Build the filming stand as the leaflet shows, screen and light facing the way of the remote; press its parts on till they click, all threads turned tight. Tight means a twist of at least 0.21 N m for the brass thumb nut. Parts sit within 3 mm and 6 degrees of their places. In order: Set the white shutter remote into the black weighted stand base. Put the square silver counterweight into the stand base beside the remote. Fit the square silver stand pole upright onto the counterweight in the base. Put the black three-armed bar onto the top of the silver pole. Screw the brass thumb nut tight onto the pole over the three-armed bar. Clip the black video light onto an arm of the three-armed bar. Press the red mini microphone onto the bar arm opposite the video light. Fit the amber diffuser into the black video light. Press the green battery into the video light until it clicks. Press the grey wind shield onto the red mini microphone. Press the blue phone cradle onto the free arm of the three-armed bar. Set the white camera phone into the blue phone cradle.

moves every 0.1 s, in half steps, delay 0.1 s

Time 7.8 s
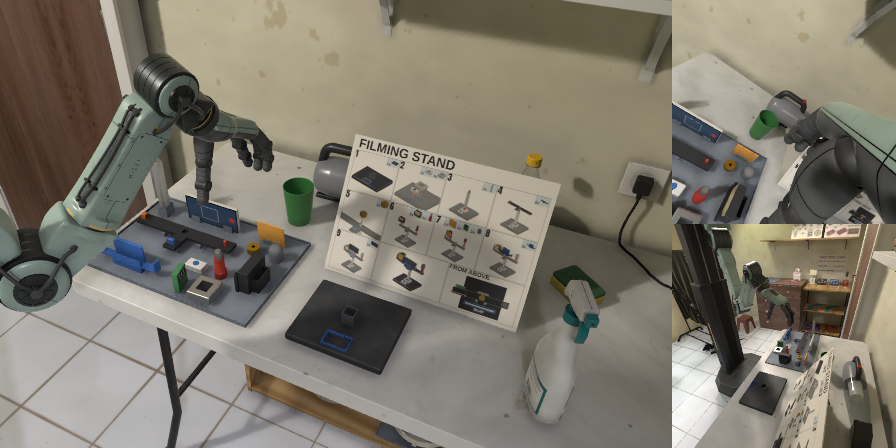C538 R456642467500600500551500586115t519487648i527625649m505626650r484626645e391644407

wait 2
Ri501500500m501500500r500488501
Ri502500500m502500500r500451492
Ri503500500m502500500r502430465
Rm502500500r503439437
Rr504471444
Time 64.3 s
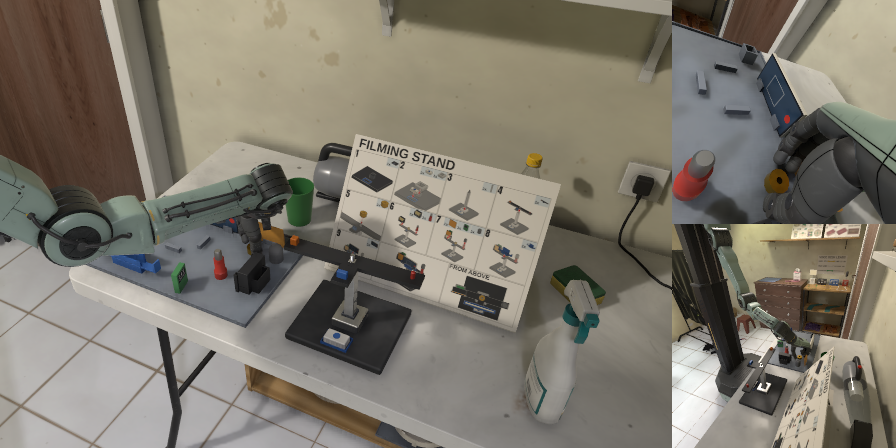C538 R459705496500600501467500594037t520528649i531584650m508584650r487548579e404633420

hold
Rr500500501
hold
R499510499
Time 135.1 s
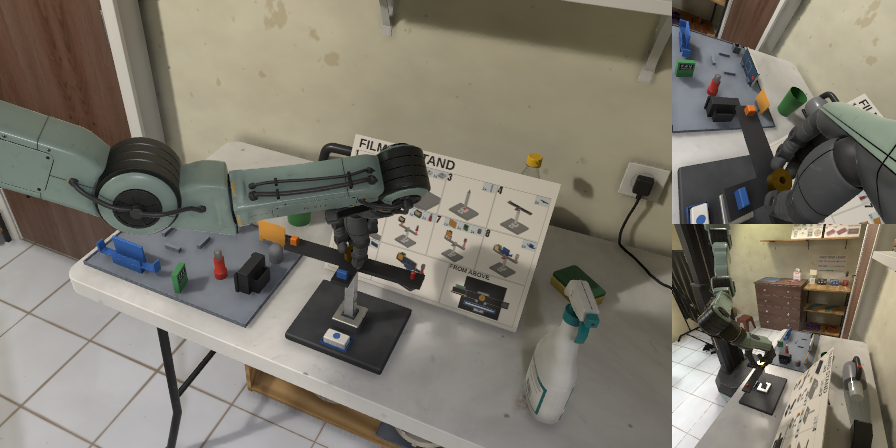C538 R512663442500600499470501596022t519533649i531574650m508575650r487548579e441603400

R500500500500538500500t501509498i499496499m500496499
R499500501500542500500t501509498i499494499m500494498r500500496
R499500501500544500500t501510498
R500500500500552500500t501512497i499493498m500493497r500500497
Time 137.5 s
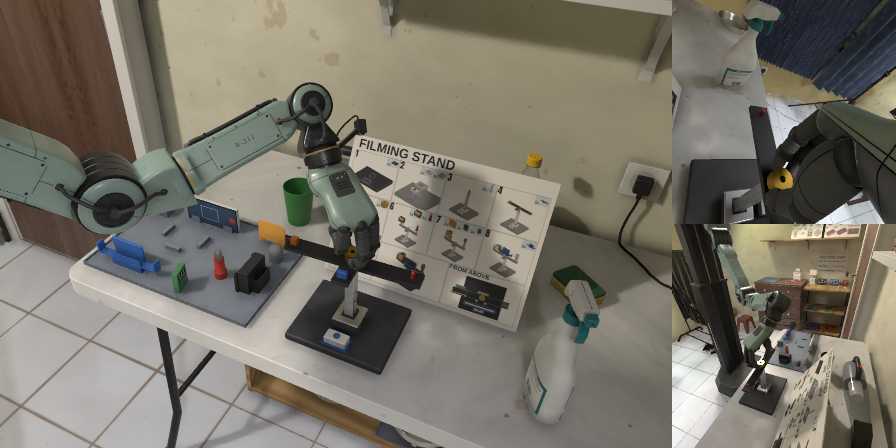C538 R512663442501600501538500408021t519534649i531573650m508575650r487552567e422616425

R499500501500540503500
R499500501500538503500
R499500501499538501500
R499500501500532500500t503512497
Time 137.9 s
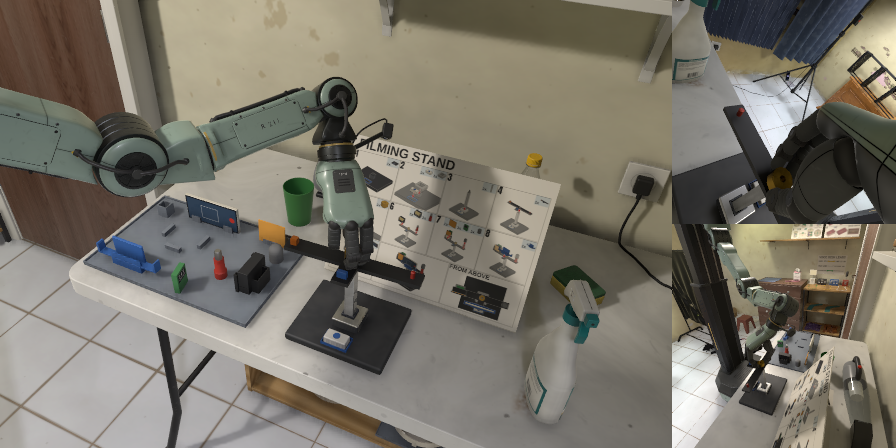C538 R512664442500600500508500400021t519534649i531573650m508575650r487552567e430603430

R499500501501518501500t503513497
hold
hold
R499498501t502511497i499494498m500494498
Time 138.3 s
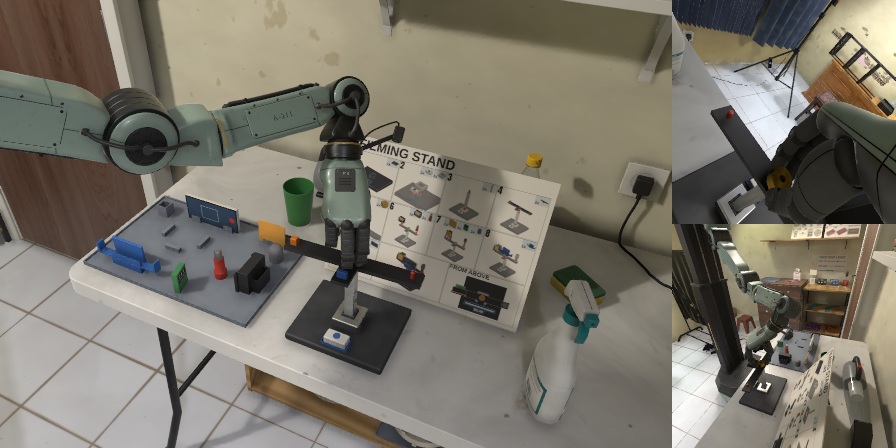C538 R512663442500600501500501400021t520534649i531574650m508575650r487552567e433598431

Rt501504499i500497499m500497499
Rt499500500i500499500m499500500
R499496501500496500500t500499500i500501500m500501500
R500498503500482500500t500499500
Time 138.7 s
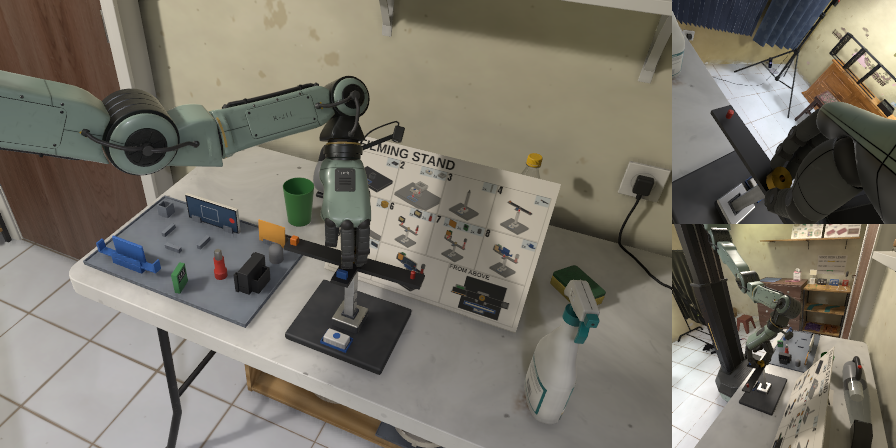C538 R512663442500600501502501400023t520533649i531575650m508576650r487552567e432599430

R501500501500468500500t500499500i499501500m500501500
R500500500500462500500t500498500i499501500m500502500
R500500500500462500500t500496500i499505499m500506499r500499502
R499500501499462499500i500507499r500498506
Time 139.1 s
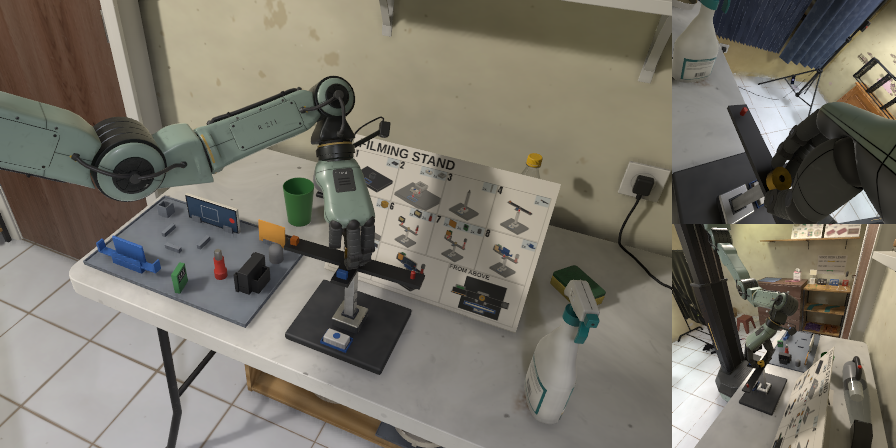C538 R512663442499600501528501404028t520531649i530578650m508579650r487552568e425611427

R499500501499452499500t499499500m500504500
R499500499501440499500i500502500r500499507
R499500499501434499500r500499506
R499502499500430500500r500499506
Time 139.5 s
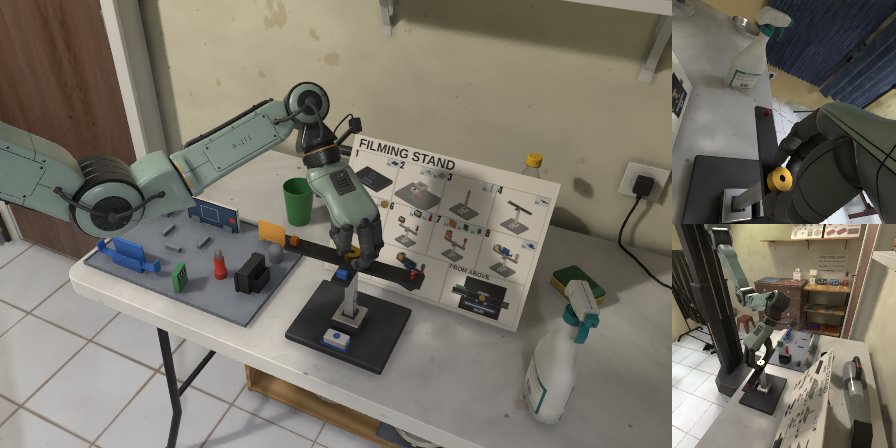C538 R512663443500600500566501425034t519530649i530583650m508583650r487549576e416625421

R501502499500426500500i500499500
R501502499500426500500
R500500500501426499500
R499500499503426500500
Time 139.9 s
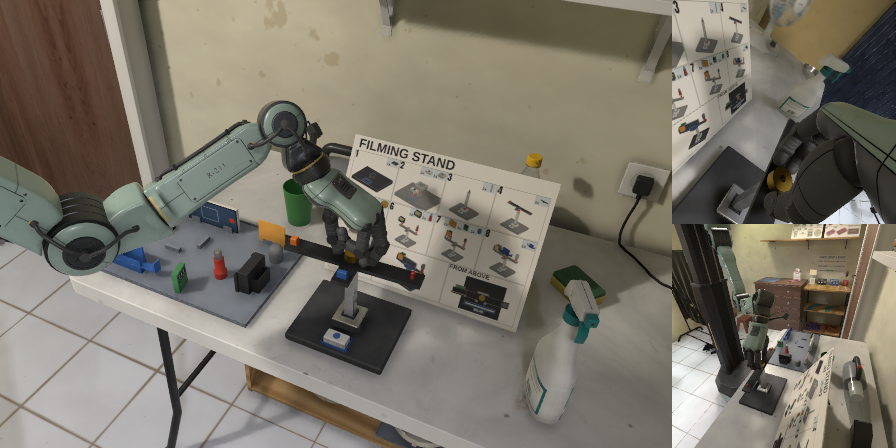C538 R512663443499600499596500473033t519530649i530582650m508583650r487549580e408634412

R499500499503428500500
R501500499503430500500
R501502499501430501500
R500502500501430501500
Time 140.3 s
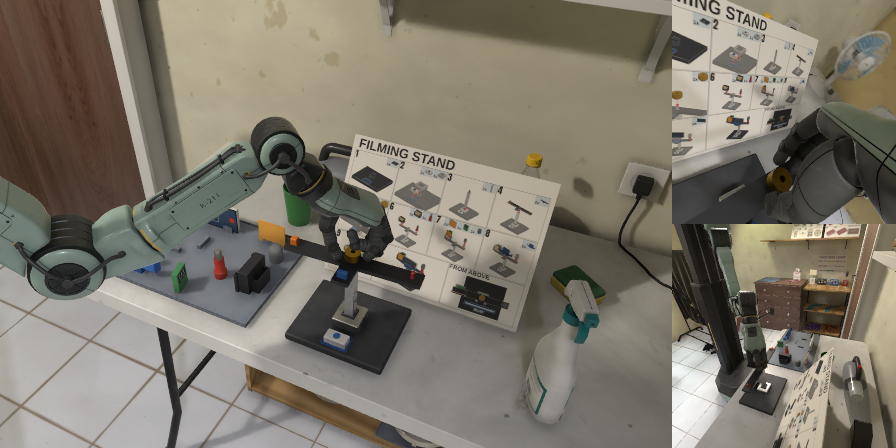C538 R512663442500600499596501528033t519530649i530582650m508583650r487549580e408636404

R500500500503430500500
R501500499501430501500
R501500499501430501500
R501500501503428503500
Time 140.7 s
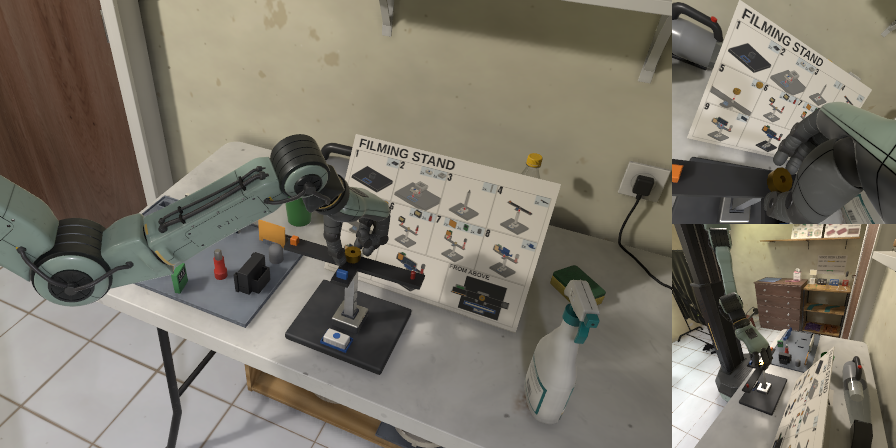C538 R512663442501600499567501574033t519530649i530582650m508583650r487549580e415632399

R500500500503426503500
R501500499501428501500
R501500499501434501500
R500498500500438503500
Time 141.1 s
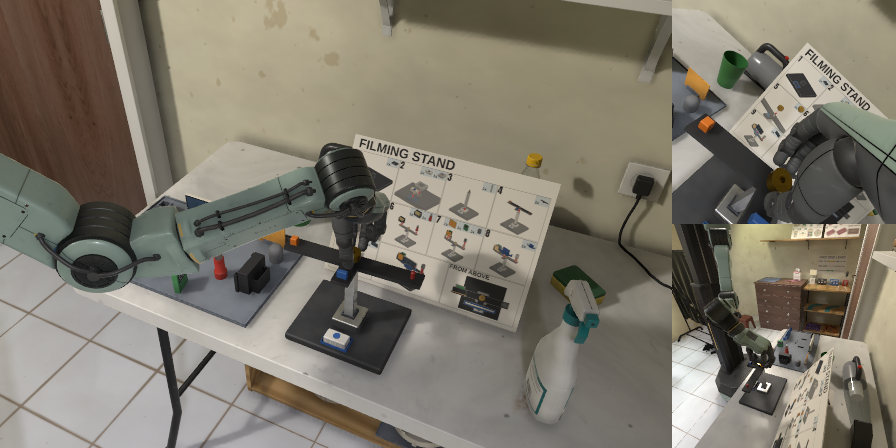C538 R512663442501600500519500598033t519530649i530582650m508583650r487549580e427621398

R499498499500442503500
R499498499501456501500
R500498500501480501500
hold
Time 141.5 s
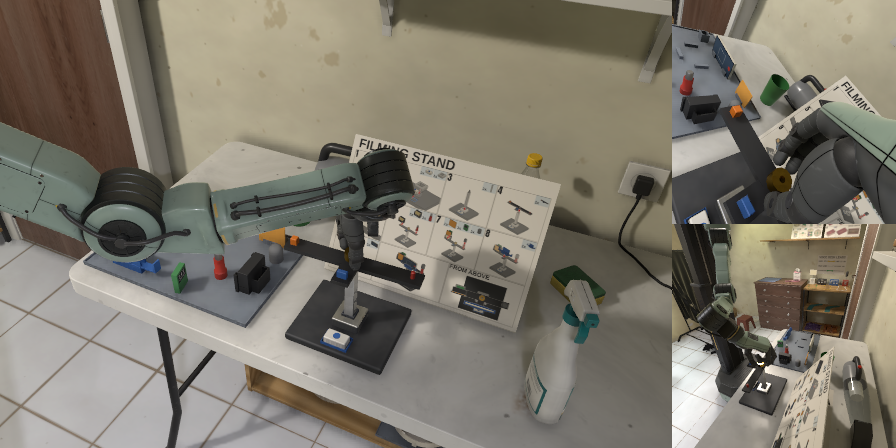C538 R512663442500600500487500599033t519530649i530582650m508583650r487549580e436610399

R497498500
hold
hold
R501502501t500504500i500498500m500496500
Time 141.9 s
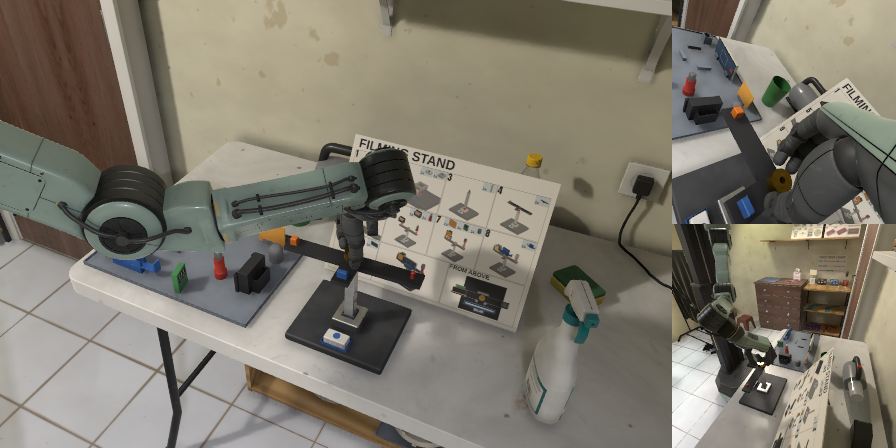C538 R512663442500600500487500599033t519530649i530582650m508583650r487549580e436610399

Rt500505500i500496500m500495500
Rt500505500m500495500
R500500500499500499500t500499500i500496500m500495500
Rt500499500i500496501m500495500
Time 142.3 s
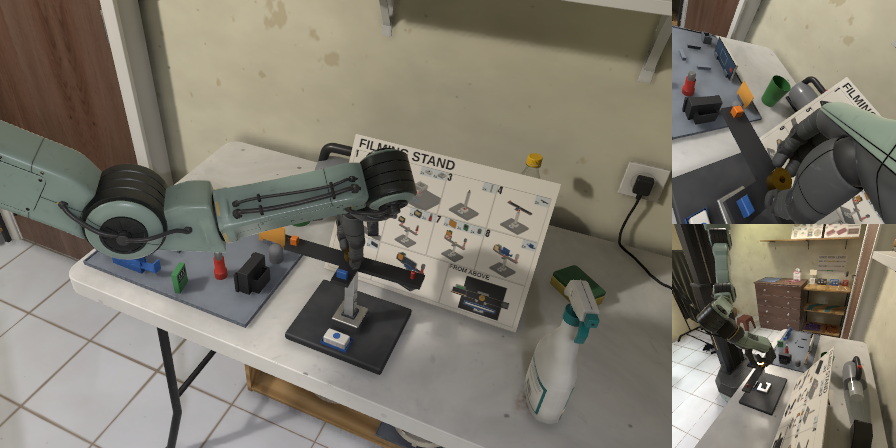C538 R512663442500600500487500599026t519533649i530578650m508577650r487549580e436610399

Rm500495500
Ri500495500m500495500
R500500500500504500500i500493500m500500499
R500500500500524500500i500493499m500501499
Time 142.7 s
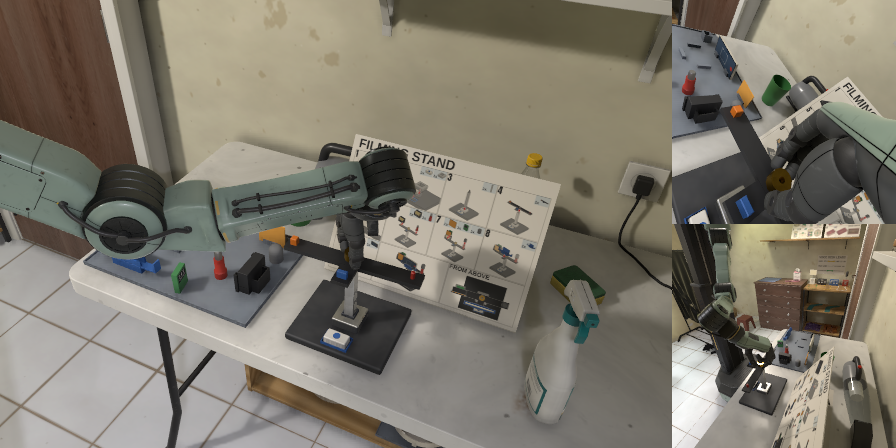C538 R512663443500600500488501599024t519530649i531574651m508573650r487549580e436611399

R499500499500546500500t501509498i500497498m500496498
R500500497500554500500t502522494i498492496m499490496r500500497
R501500499500562500500t503532490i497488495m499484494
R500500500500572500500t503532489i497486495m499483493r500500496
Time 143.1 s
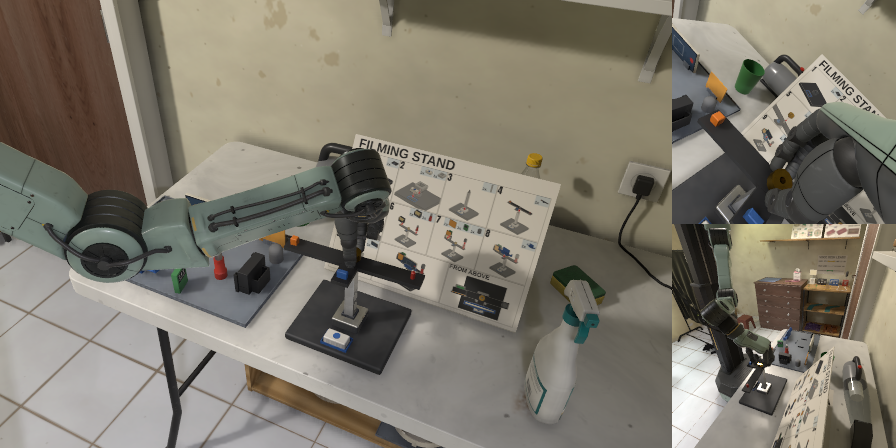C538 R512663443499600499528501596019t520534648i530572650m508574650r487549577e426623398

R500500500500576500500m499483493r500500497
R500500500499574499500i498486495r500500497
R500500500499570499500r500500497
R500500500500570500500r500500497
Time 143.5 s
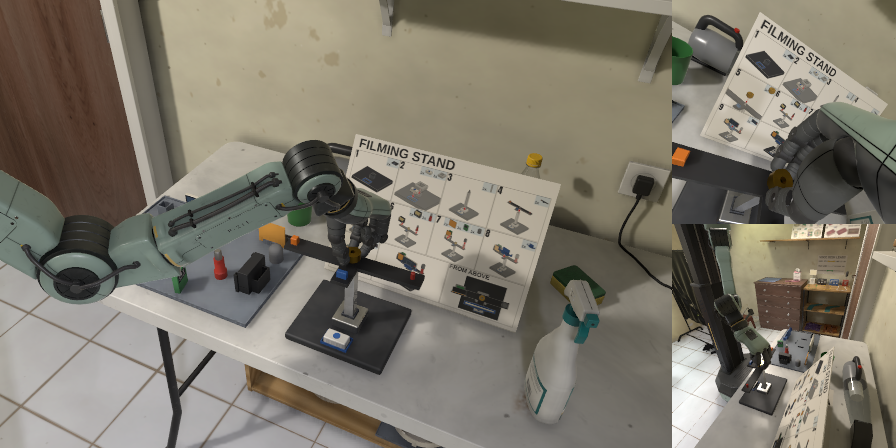C538 R512663443499600500576501565019t519535648i531571649m508574650r487549574e413633400

R499500499500572500500t504529489r500501497
R499500499499572499500t503522493i498491497m500485494r500501497
R499500499497570500500t504522493r500501497
R499500499499570501500t506526492i498490497m499483493r500501497
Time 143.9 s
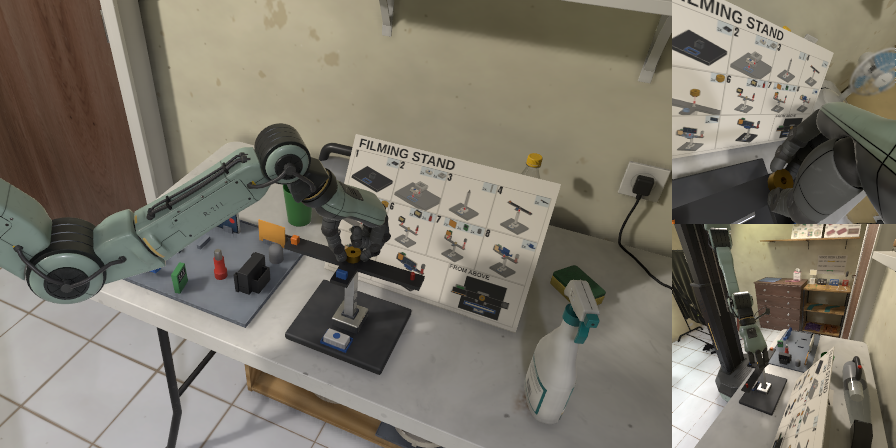C538 R512663443500600500599500516019t516535648i531570649m509575651r487550570e407636405

R499500499500556500500t508530490i498488496m498480491
R497500497499528501500t510530490r500502498
Rt512530490
Rt513529490i497489495m498479490
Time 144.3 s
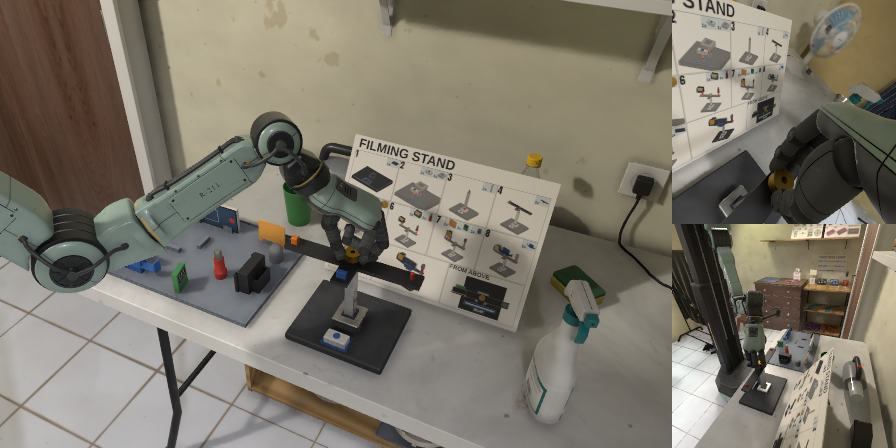C538 R512663443500600501600500491017t513536648i532569649m508575651r487552567e407635409

hold
R497500497500510500500t514529490
R499498499500526500500
R499498499499528501500
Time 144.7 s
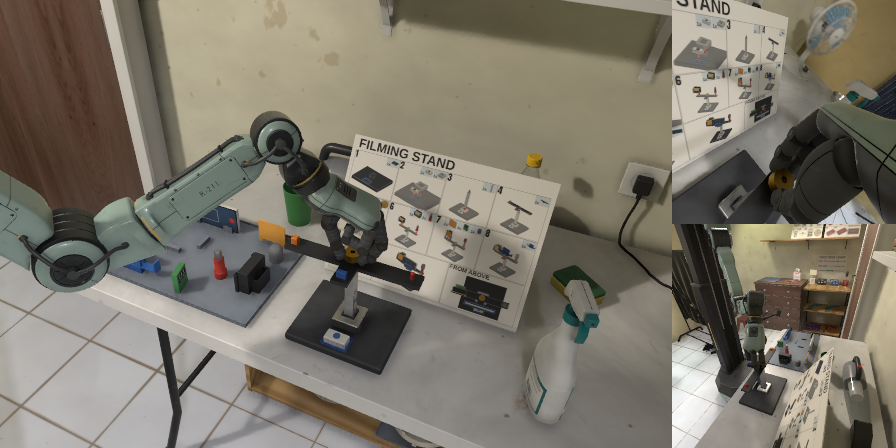C538 R512663443500600501598500482016t514536648i532570649m506574650r487552567e407635410

R500498497499516501500t515529490i496488496
hold
hold
hold
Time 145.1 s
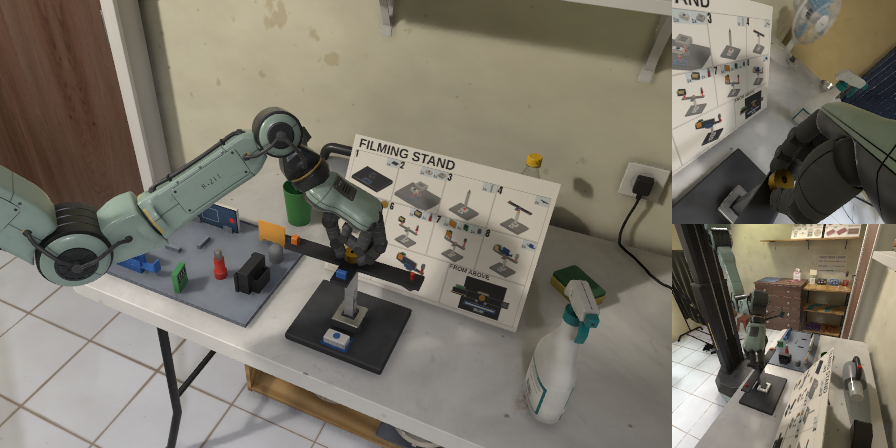C538 R512663443500600500597500476016t515536648i531570649m506574650r487552567e408634411

R497500497499518501500
R497500497499530501500
R497500497500522500500t515529489i497487494
hold
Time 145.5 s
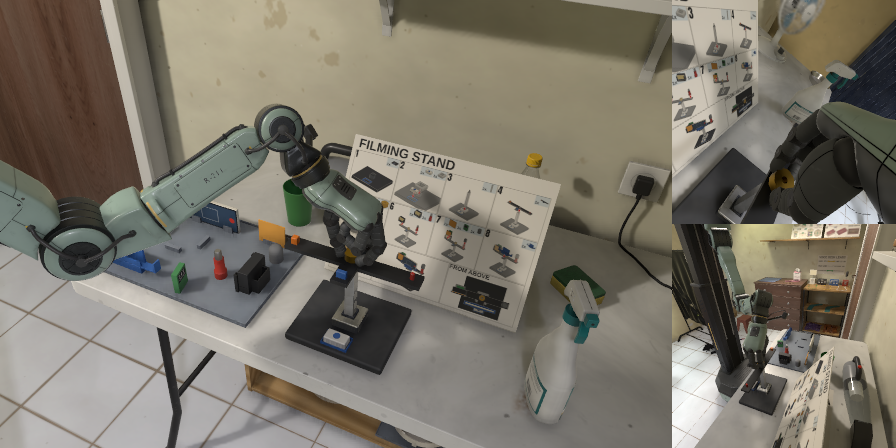C538 R512663443501600500593499464016t515536648i531570649m506574650r487552567e409633413

hold
R499498496
Rt512522493i497490497m501484493
Rt504508498i499497499m501495498
Rt499500500i500501500m499500500
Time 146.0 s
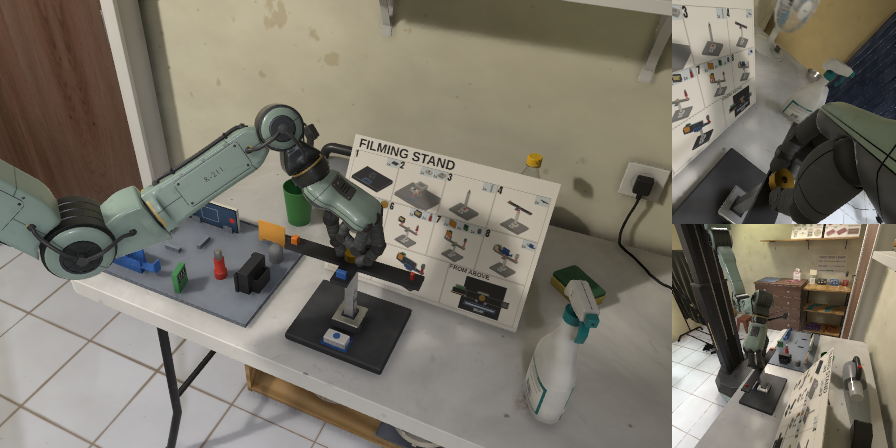C538 R512663443501600500593499463017t516536648i531570649m506574650r487552567e409633413

R497498497500502503500t500499500m499500500
Ri500501500m499500500
Rt501500500m500501500
Rt501498499i499502499m500503499
Rt502494500i499508500m501508499r500498504
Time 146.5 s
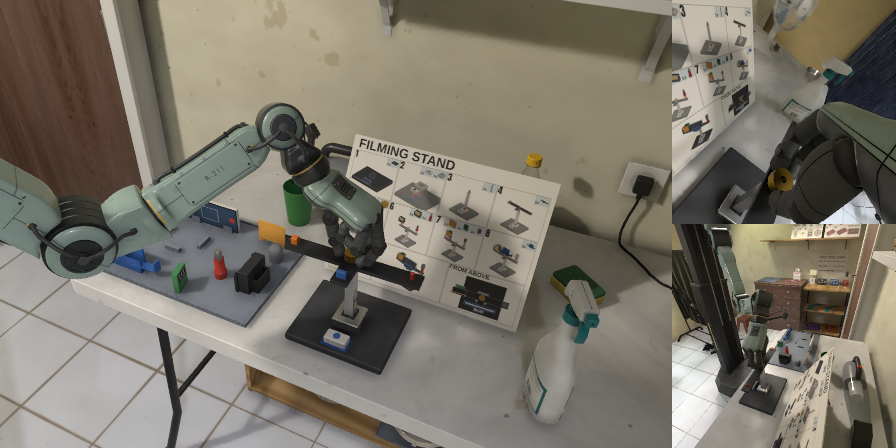C538 R512663443500600500593500462022t515534648i532573650m505576651r487552567e409633413

Rt503493500i499511499m502507499r500497507
Rt503496501i499510500r500497509
R500500500500500500500t502499501i500504501m502501500r500498508
R501498501t501498501i500504501m501504500
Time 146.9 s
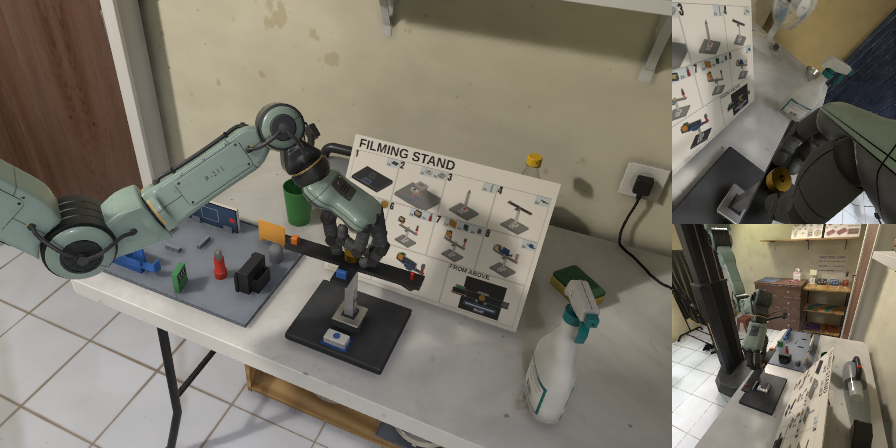C538 R512663442500600500593500462037t518528648i531585649m507583650r487549575e409633413

R500490503t501494500i500505500m501507500r500500503
R497466503t501492500i500507500m500508500r500500502
R489444506
R460452523t500497500m500503500
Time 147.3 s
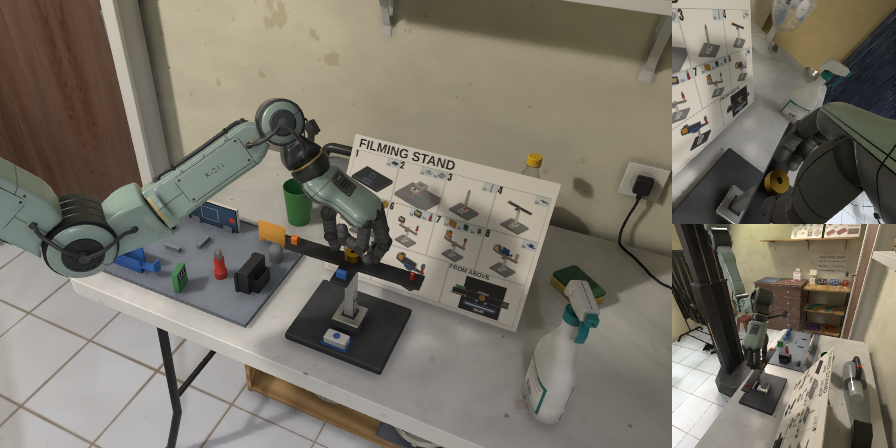C538 R512658443500600500593500462050t519522649i531591650m508591650r487548579e410632414

R429474540499502501500
R414494547
R410504551499502501500
R410510551500502503500
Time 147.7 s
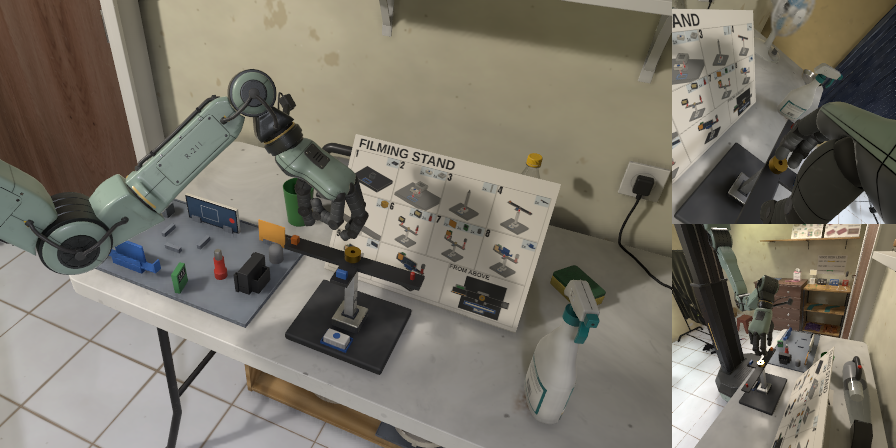C538 R496653451500600500592500461053t519520649i531592650m508592650r487548580e401636418

R411510550500504503500
R411510550
R410512551
R411522550500502503500
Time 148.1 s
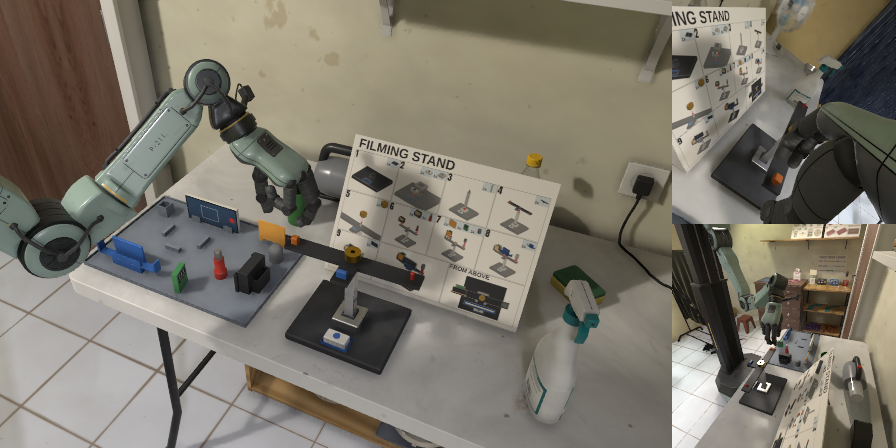C538 R477655463500600500591500459053t519520649i531592650m508592650r487548580e390640420

R417534547501504501500
R429556540
R446574531499500501500
R468588518
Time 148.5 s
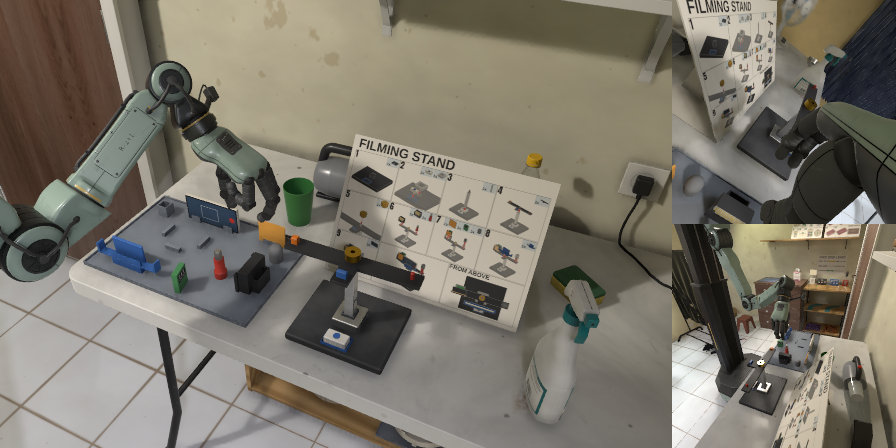C538 R460664472500600500591500458053t519520649i531592650m508592650r487548580e380644420

R484588510
R494574503
R499556499
R500530500
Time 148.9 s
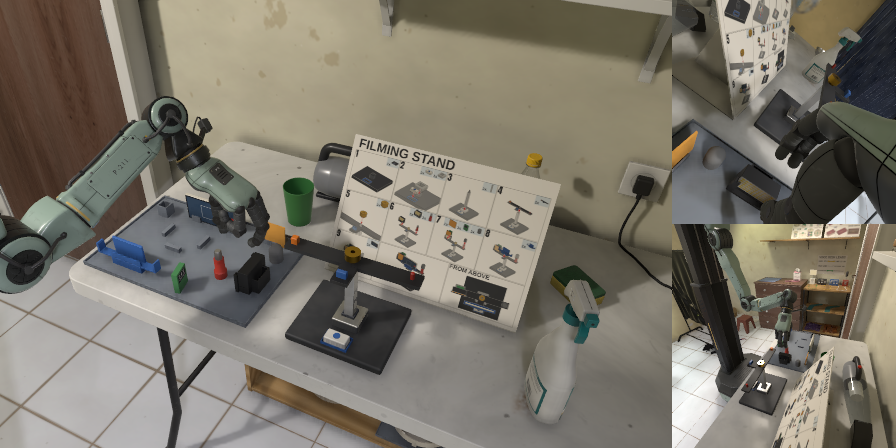C538 R456682474499600499591500458053t519520649i531592650m508592650r487548580e377646416

hold
hold
hold
R523516486
